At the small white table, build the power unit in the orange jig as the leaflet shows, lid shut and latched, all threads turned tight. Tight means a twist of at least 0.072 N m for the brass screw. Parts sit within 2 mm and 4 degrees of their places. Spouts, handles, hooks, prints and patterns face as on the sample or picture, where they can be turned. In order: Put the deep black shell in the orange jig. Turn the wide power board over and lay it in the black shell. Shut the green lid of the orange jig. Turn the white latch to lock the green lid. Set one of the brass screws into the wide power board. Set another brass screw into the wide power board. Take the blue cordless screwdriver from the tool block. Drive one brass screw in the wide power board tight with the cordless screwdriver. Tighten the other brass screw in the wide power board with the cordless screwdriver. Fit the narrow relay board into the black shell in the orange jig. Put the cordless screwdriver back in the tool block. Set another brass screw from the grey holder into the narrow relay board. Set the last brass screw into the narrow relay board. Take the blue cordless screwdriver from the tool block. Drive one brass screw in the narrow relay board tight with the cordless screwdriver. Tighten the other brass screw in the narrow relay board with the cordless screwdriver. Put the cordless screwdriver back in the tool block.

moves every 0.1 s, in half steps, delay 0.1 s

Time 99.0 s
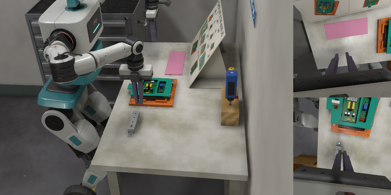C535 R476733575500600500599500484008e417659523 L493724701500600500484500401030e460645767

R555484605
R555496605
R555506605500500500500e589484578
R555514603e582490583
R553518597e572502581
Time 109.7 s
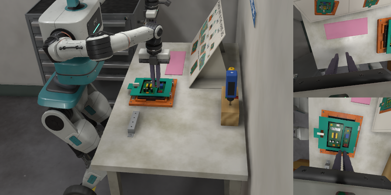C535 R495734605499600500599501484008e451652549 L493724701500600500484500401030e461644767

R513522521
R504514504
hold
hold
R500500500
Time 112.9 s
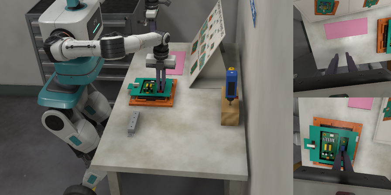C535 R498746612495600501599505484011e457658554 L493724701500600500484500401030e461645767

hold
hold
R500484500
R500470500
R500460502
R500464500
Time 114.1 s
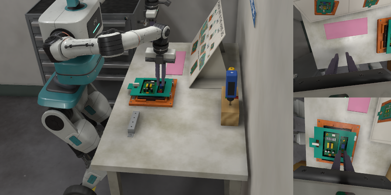C535 R498738612495600500599505485011e456654554 L493724701500600500484500401030e461645767

R547468459485466489540
R564458442481452483540e492474505
R578448431479442479540e488472499
R587442424475436480534e488476497
R591440422472434478500
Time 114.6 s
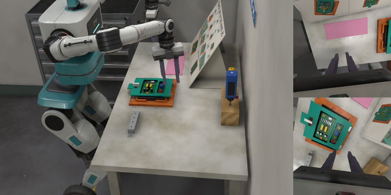C535 R515727597512598486596492527065e454649554 L493724701500600500484500401030e460645767

R593440424472434478500
R591438426472434478500
R591438428472434478500
R591436428472434478500
R590438432474434478500
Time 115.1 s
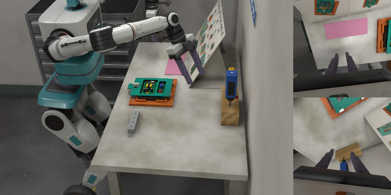C535 R538711579541589479563489577071e449647550 L493724701500600500484500401030e460645767

R582444438477440480500
R571456447479450483500
R552482468487468489500e500510496
R533506486494486494500
R516510497
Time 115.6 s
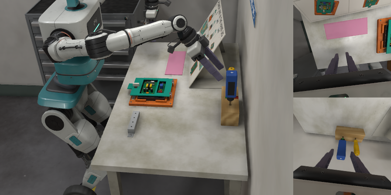C535 R560699564563577490517499599071e447651545 L493724701500600500484500401030e460645767

hold
R500500500500500498500
hold
hold
hold
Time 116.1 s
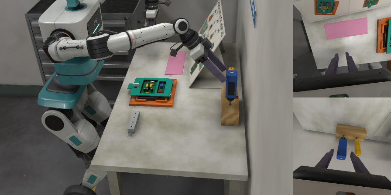C535 R561700564564576490516500599071e447651545 L493724701500600500484500401030e460645767

hold
R506512500
R514526497
R522538497
R526542494500498500500
R530544494
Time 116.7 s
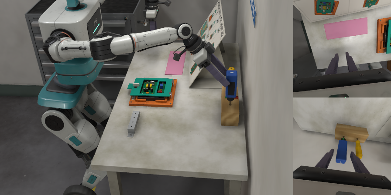C535 R565706563564577490516500599071e450654546 L493724701500600500484500401030e460645767

R532542494
R528536496
R524528496
R520522497
R516518499
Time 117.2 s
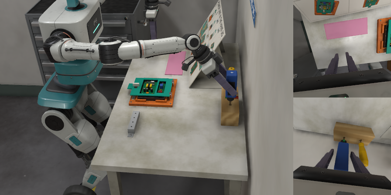C535 R573717562563577490515500599071e456662552 L493724701500600500484500401030e460645767

hold
R502502500
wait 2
R500500500500500500460
R500500498500500500460
R500500498500500500460
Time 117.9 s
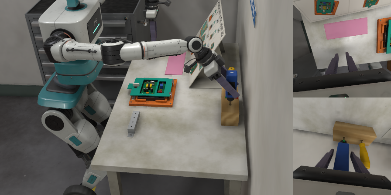C535 R574718562564577490515500599071e457663553 L493724701500600500484500401030e460645767

R500500500500500500460
R500500500500500500460
R500500500500500500490
R500500500500500500490
R500500500500500500490
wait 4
R500484500
R500466500
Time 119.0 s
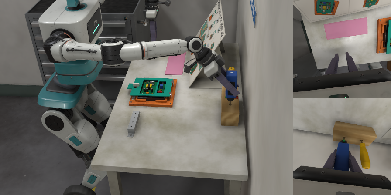C535 R574717561563577490515500599042e457662553 L493724701500600500484500401030e460645767

R500442500
R498428500
R500424500
R496428504
R480436523
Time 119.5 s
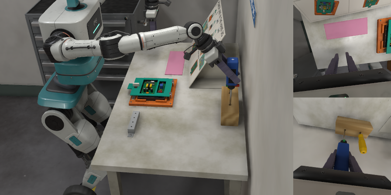C535 R573700562563577491515500599042e457656555 L493724701500600500484500401030e460645767

R461444543
R438464564
R423480579e460458473
R415490586e465460480
R416492588e471464490
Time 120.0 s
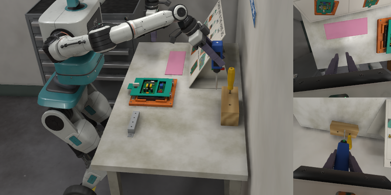C535 R558691577564576490515500599042e449647550 L493724701500600500484500401030e460645767

R416496588
R416498588
R418506588
R418516588502502502500
R418522588
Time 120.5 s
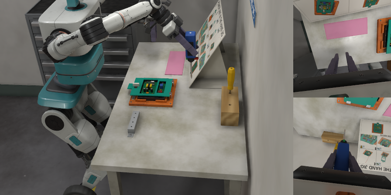C535 R533692603564576490516500599042e444637550 L493724701500600500484500401030e461645767

R418526588500500502500e508474536
R419526586e513472543
R421526583e517476549
R431524573e517482547
R446524556500500502500e515488543
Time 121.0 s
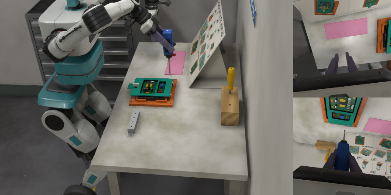C535 R511699625564576490516500599042e447631562 L493724701500600500484500401030e461645767

R470524532
R489524513
R496516502
hold
hold
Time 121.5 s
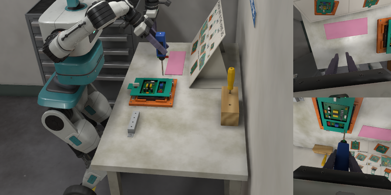C535 R507704629563577490516500599042e449631566 L493724701500600500484500401030e460645767

hold
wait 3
R497506488
R494512476
R492518470
R492522472498502502500
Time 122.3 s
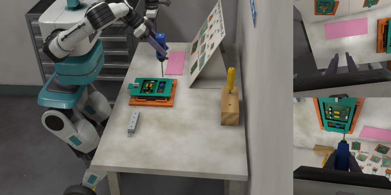C535 R506706626564577490516500599042e448632562 L493724701500600500484500401030e460645767

R495522484
R498520496
R500516500
R500512500
R500510500
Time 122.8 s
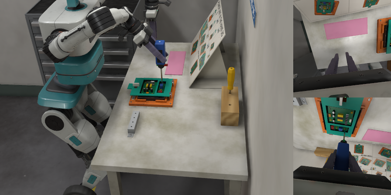C535 R506712623563577489517501599042e450635561 L493724701500600500484500401030e460645767

R498512500
R498514500
R498518498
R500520498
hold
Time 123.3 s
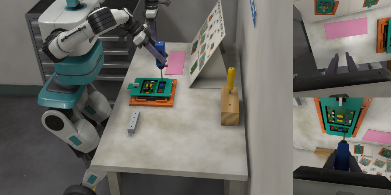C535 R505712623563576488517501599042e450635562 L493724701500600500484500401030e461645767

R500520498
hold
R500522498
hold
hold
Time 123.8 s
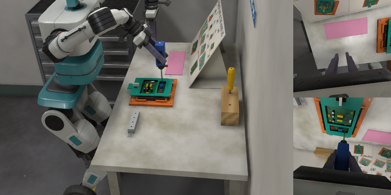C535 R506712623563576488517501599042e450635562 L493724701500600500484500401030e461645767

hold
R500522498
hold
R500522498
hold
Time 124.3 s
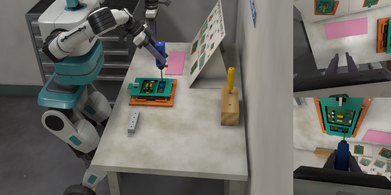C535 R506713623563576488517501599042e450635562 L493724701500600500484500401030e460645767

hold
hold
hold
hold
hold
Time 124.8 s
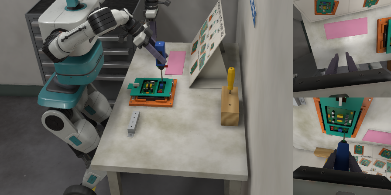C535 R506713623563577488517501599042e450635562 L493724701500600500484500401030e460645767

hold
hold
hold
hold
hold
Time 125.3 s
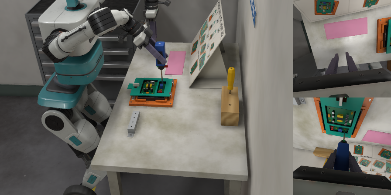C535 R506713624563577489515501599042e450635561 L493724701500600500484500401030e460645767

hold
hold
hold
R498520496
hold
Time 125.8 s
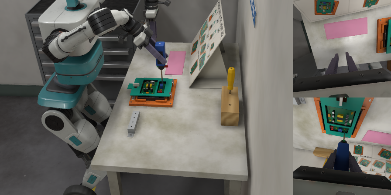C535 R506713624563577489515501599042e450635561 L493724701500600500484500401030e460645767

hold
hold
hold
R500510498502496502500
R500500500502490502500
R500484500500492502500
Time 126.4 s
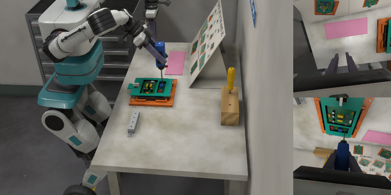C535 R506713623564576490514501599042e450636560 L493724701500600500484500401030e460645767

R498468496
R494460476500504500500e473480482
R493468454500508500500e464486466
R490492445500508500500e469502462
R491514451500506500500e480512465
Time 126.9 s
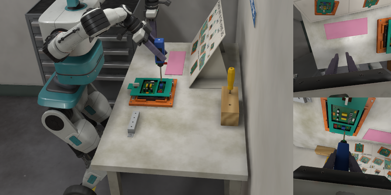C535 R505706618563577491513500599042e444633554 L493724701500600500484500401030e460645767

R494522472500504498500
R497524490
R500518500
R500514500
R498510500
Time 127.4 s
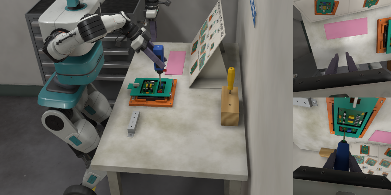C535 R504711611563577489516500599042e442636550 L493724701500600500484500401030e460645767

R498512500
R500516500
R500520500
R500522498
hold
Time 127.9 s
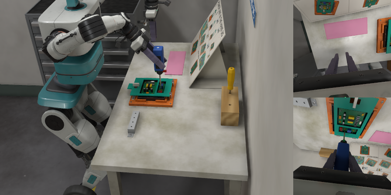C535 R503712611564576489516501599042e443636550 L493724701500600500484500401030e461644767

hold
R500524498
hold
hold
hold
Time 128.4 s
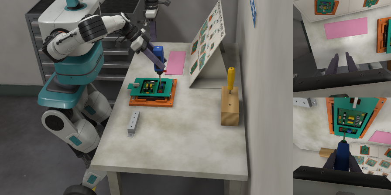C535 R503712611564576489516501599042e443637550 L493724701500600500484500401030e461645767

R502524498
hold
R500524498
R500524498
hold
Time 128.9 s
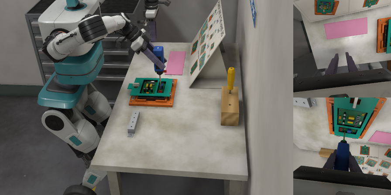C535 R503712611564576489516501599042e443637550 L493724701500600500484500401030e461645767

hold
hold
hold
hold
hold
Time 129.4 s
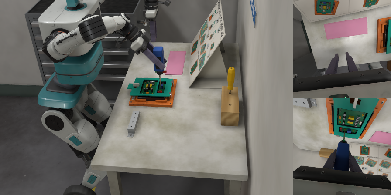C535 R503713611564576489516501599042e443637550 L493724701500600500484500401030e461645767

hold
hold
hold
R500520498500502502500
hold
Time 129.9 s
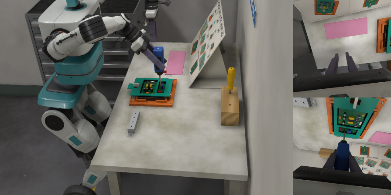C535 R504713612564576490515501599042e443637550 L493724701500600500484500401030e461645767

hold
hold
hold
R500510498502496502500
R500500500502492502500
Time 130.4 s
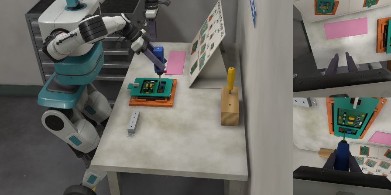C535 R504713612564576490515501599042e442637549 L493724701500600500484500401030e461645767

R500486500500492502500
R502468500
R517458487
R538462471
R565470454500502498500e485506481
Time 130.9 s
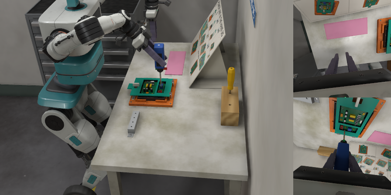C535 R505708610563577493510501599042e439636546 L493724701500600500484500401030e460645767

R586476436e491514483
R597480427500502498500e497520484
R601482425e505520492
R601482425500502498500e514518499
R601480425e522518507
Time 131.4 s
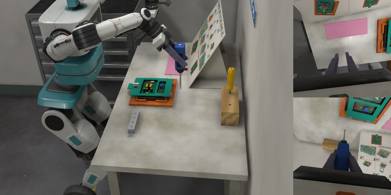C535 R532701592563577492512501599042e439642542 L493724701500600500484500401030e460645767

R601480427500502498500e529518514
R601480427500502498500
R601480427500502498500
R600478429500502498500
R590480436498502498500
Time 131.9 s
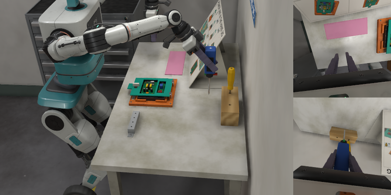C535 R560696571563578491514500599042e450648549 L493724701500600500484500401030e460645767

R577488447
R548506469500502496500
R519520489
R504514498
hold
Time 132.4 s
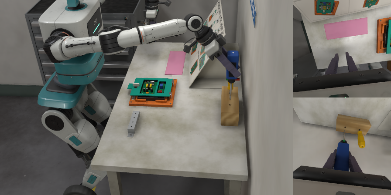C535 R574697561563577490515500599042e457653557 L493724701500600500484500401030e461645767

hold
R500498502
hold
hold
hold
R498508502
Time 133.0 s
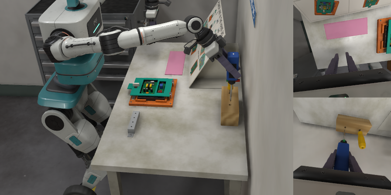C535 R574698561563577490515500599042e457654557 L493724701500600500484500401030e461645767

R496518502
R498522500
R498522500
R498528500
R500534500
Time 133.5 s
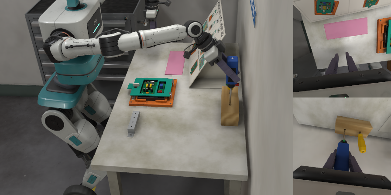C535 R573704562564577490515500599042e457656555 L493724701500600500484500401030e460645767

R500540502500500502500
R498544500
R498540500
R498534500
R498526500
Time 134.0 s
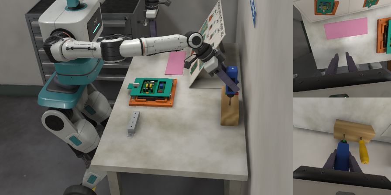C535 R574716562563577490515500599042e457661554 L493724701500600500484500401030e460645767

R498516500
R498506500
hold
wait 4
R496498502
hold
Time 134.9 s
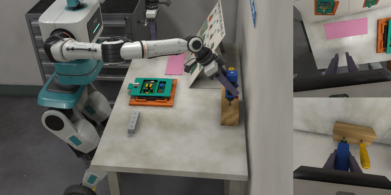C535 R574718562563577490515500599042e457662553 L493724701500600500484500401030e461645767

hold
hold
R500498500500500500520
hold
hold
hold
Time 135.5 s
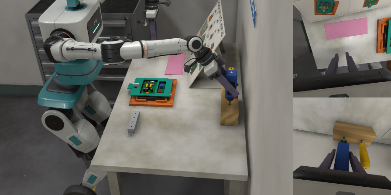C535 R573718562563577490515500599062e457661553 L493724701500600500484500401030e461645767

hold
hold
R498502500
hold
R494494500
R486482503
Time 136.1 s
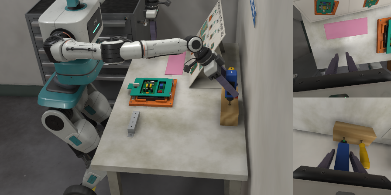C535 R573718562563577490515500599062e457661553 L493724701500600500484500401030e461645767

R476470504e481470485
R466458506
R460452507
R460452507
R460454507
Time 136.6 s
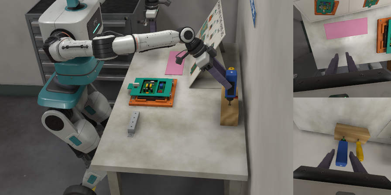C535 R564706563563577490515500599062e449652547 L493724701500600500484500401030e460645767

R462454507
R468460506
R476470506
R486484503
R494494500
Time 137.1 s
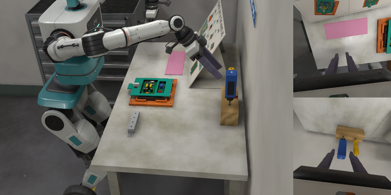C535 R556697565563577490515501599062e444648543 L493724701500600500484500401030e460645767

hold
hold
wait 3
R502502500
hold
hold
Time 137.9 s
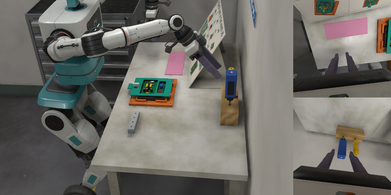C535 R556697564563577490515501599062e444648543 L493724701500600500484500401030e460645767

hold
hold
hold
hold
hold
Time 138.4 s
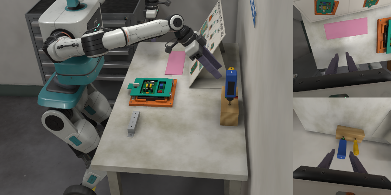C535 R556697564563577490515500599062e444648543 L493724701500600500484500401030e460645767

hold
hold
hold
hold
hold
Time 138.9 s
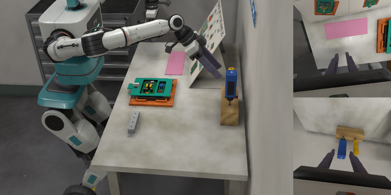C535 R556697564563577490515501599062e444648543 L493724701500600500484500401030e460645767

done
